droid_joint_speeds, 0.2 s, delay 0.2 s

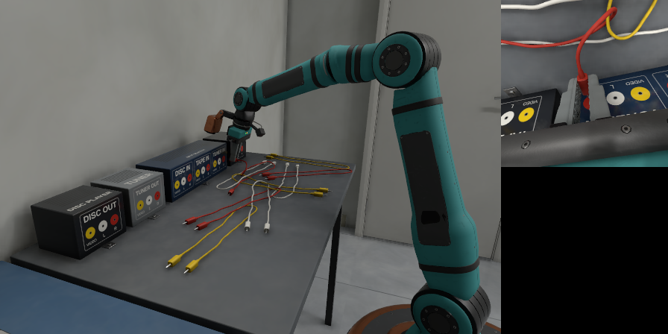R joints 33 13 95 7 58 -28, 722 -399 859, 25 -4 -97, 14 99 0, 12. Camera 360 769 1198, 24 -93 -29, -97 -25 1

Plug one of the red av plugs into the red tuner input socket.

[0.00, 0.00, 0.00, 0.00, 0.00, 0.00, 1.00]
